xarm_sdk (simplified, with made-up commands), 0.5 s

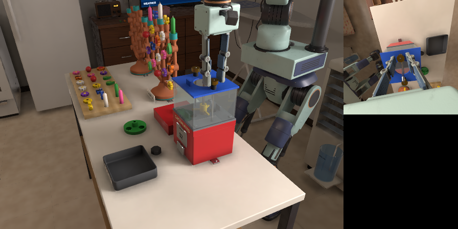R 551 229 274, 0 1 -100, 100 -5 0, 35. Base. Camera 1033 771 578, -46 -73 -51, -84 55 -3
arm.set_servo_cartesian([551.0, 229.0, 274.3, 179.8, -0.4, 87.1])
arm.set_gripper_position(214)
base.move(0.0, 0.0, 0.0)

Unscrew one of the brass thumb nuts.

arm.set_servo_cartesian([551.2, 228.8, 274.1, 179.9, -0.5, 57.4])
arm.set_gripper_position(78)
base.move(-0.2, 0.0, 0.0)
